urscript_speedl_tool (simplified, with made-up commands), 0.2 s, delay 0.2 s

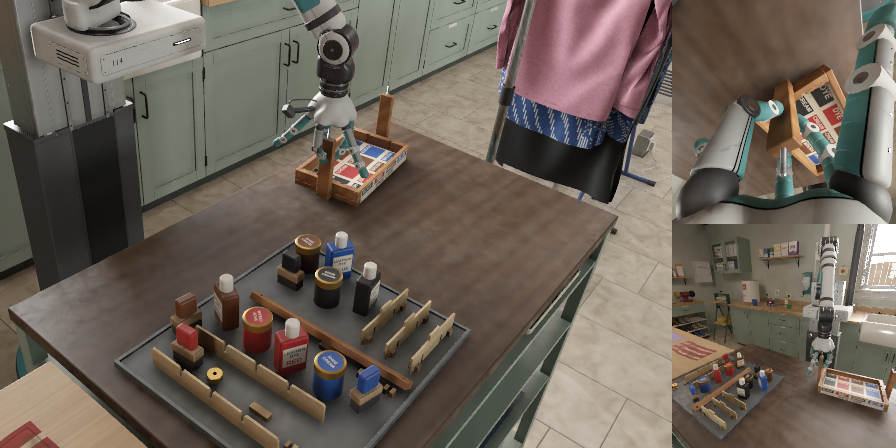R 44 695 1265, 0 100 0, 49 0 87, 16, tips 0 -15 146, 109 -35 133, 9 14 146, -9 13 147, -109 -35 133. Base. Camera 1683, 5 57 82, 100 -9 0

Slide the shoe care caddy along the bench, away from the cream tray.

speedl(in_tool([0.018, -0.053, -0.004, 0.00, 0.00, 0.00]), a=5)
rq_move(255)
set_thumb([0.000, 0.010, -0.004])
set_index([-0.015, 0.007, 0.014])
set_middle([-0.003, -0.009, 0.000])
set_ring([0.000, 0.000, 0.000])
set_little([0.015, 0.007, 0.014])
set_base([0.000, 0.000, 0.00])
